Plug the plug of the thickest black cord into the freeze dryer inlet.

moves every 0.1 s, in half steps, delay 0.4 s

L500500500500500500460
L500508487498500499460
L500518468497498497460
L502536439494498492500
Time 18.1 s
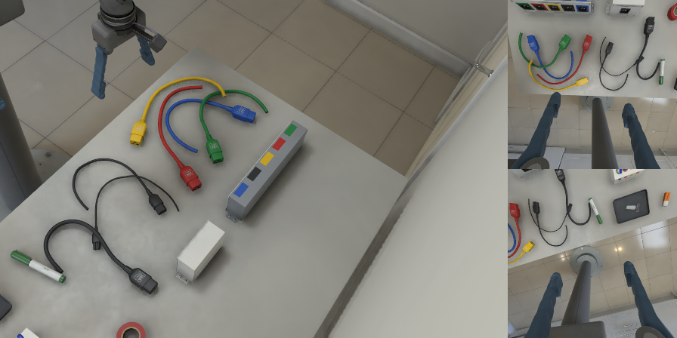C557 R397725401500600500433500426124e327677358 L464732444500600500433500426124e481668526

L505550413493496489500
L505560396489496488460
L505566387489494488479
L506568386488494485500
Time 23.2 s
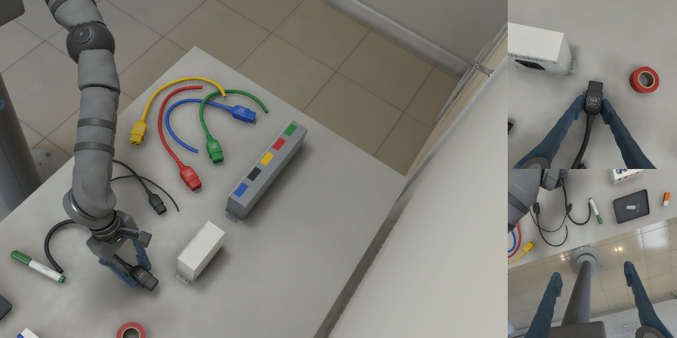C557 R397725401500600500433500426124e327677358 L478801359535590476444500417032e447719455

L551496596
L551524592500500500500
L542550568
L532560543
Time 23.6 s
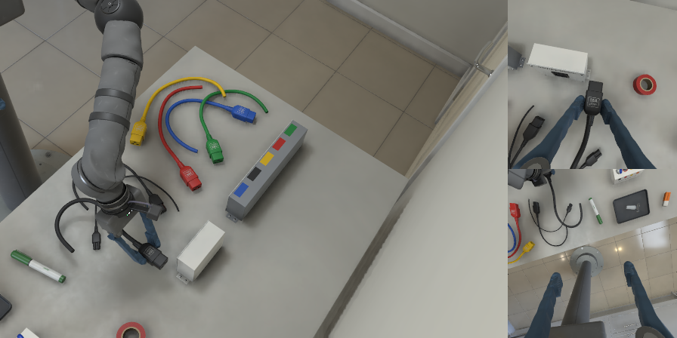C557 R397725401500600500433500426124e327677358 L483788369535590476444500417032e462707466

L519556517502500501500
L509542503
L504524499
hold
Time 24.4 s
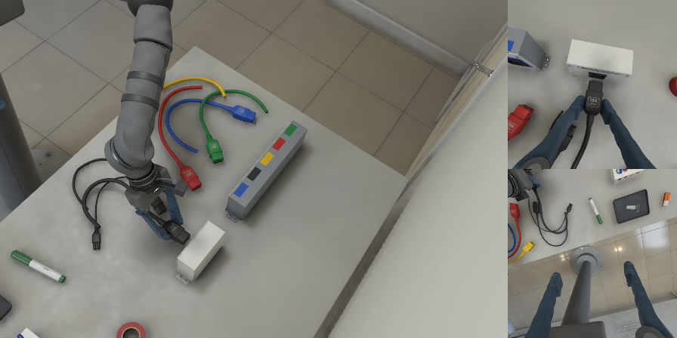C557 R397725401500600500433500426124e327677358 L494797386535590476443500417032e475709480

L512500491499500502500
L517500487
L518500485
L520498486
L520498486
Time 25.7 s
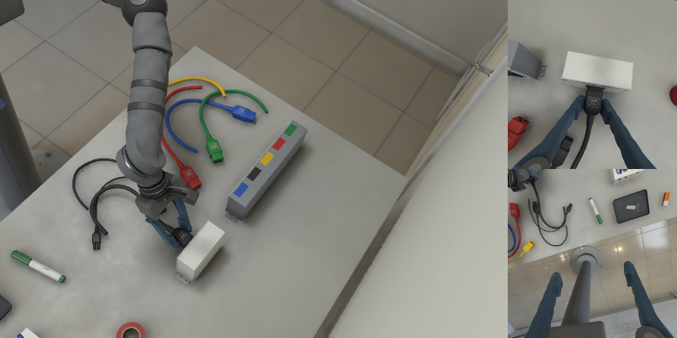C557 R396725401500600500433500426124e327677358 L499798382534591476444499417032e472711476

hold
hold
hold
L516500491
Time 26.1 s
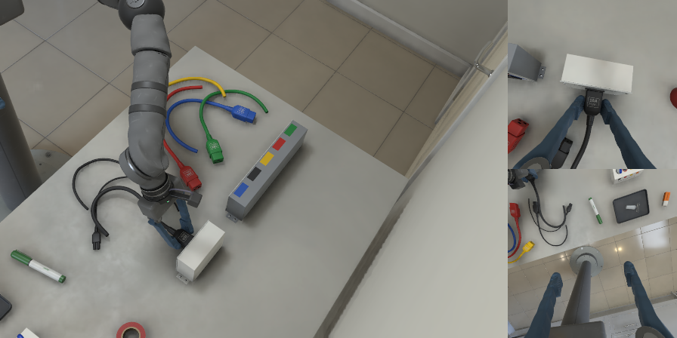C557 R396724401500600500433500426124e327677358 L501798381533592477444499417032e471712475

L508500496
L502500501
L499500504
L497500503
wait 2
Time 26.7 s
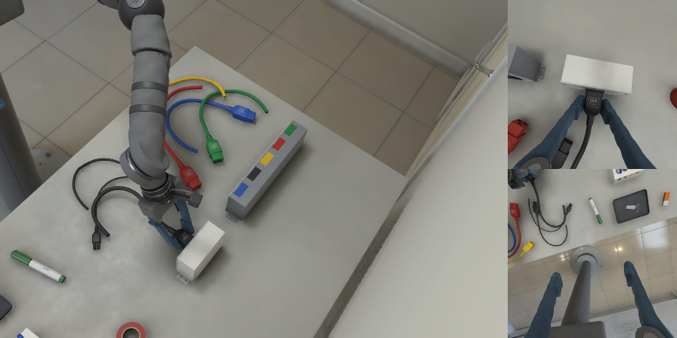C557 R396725401500600500433500426124e327677358 L501798381533591477444499417032e471712475

hold
L500498500500500500500
hold
hold
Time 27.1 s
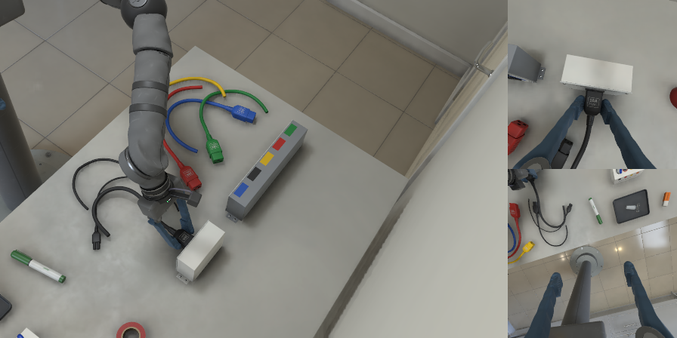C557 R397725401500600500433500426124e327677358 L501798381534591476443499418032e472712476

hold
L500500500500500500521
hold
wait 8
L497492503
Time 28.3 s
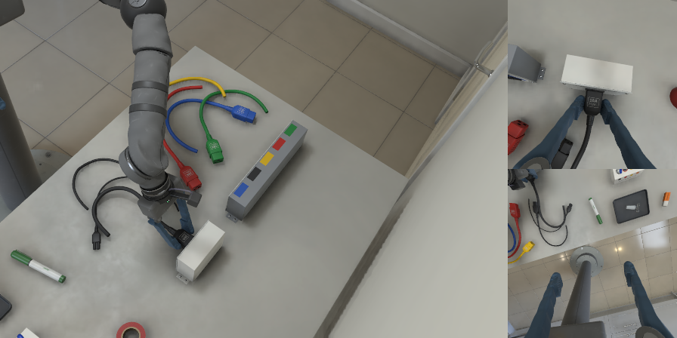C557 R397725401500600500433500426124e327677358 L501798381534591476443499418038e472712476

L494474506498500499500
L485450512
L477424517
L467408520
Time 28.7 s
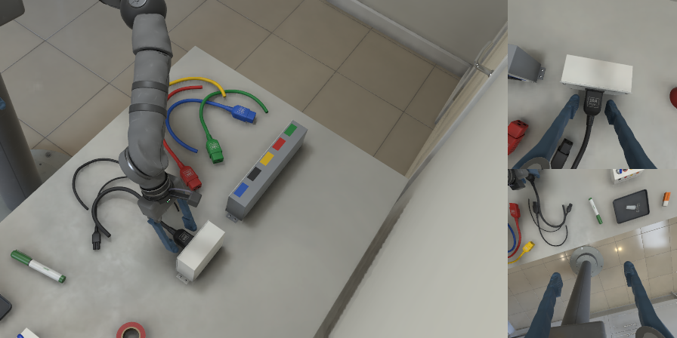C557 R397725401500600500433500426124e327677358 L501798381534591476443499418053e472712476

L464404525
L462412525
L468430525502498501500
L474448519
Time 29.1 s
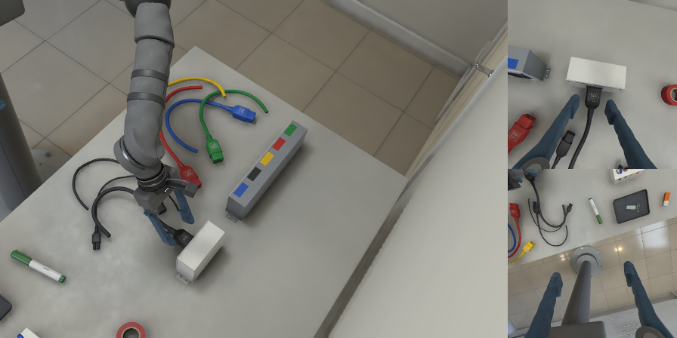C557 R397725401500600500433500426124e327677358 L498789383534590475443499418053e474707478

L485472512
hold
hold
hold
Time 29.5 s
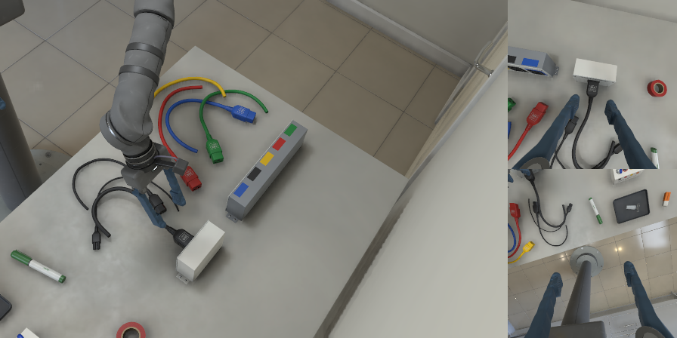C557 R397725401500600500433500426124e327677358 L492775387535590475443499418053e476695483

hold
hold
hold
hold
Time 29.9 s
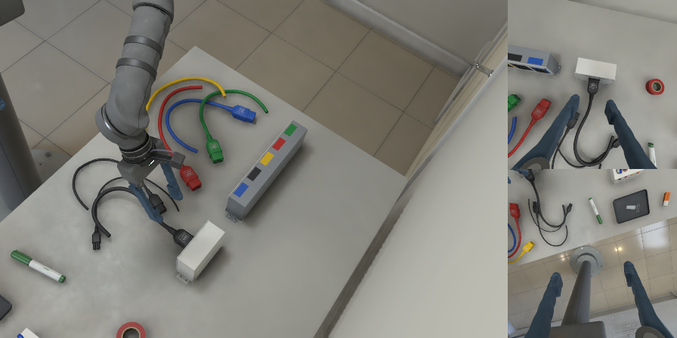C557 R397725401500600500433500426124e327677358 L491773388535591475444499417053e476692485

hold
hold
hold
hold
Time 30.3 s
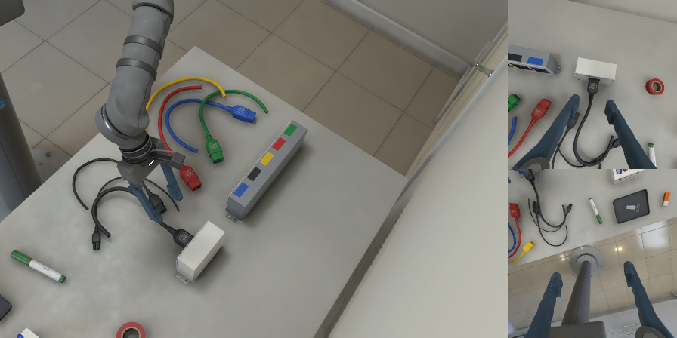C557 R397725401500600500433500426124e327677358 L491773388534591476444499417053e476692484

hold
hold
hold
hold
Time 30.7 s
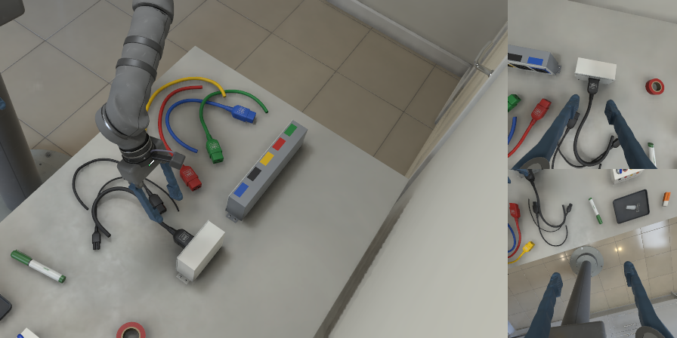C557 R397725401500600500433500426124e327677358 L491773388534591476444499417053e476692484

done
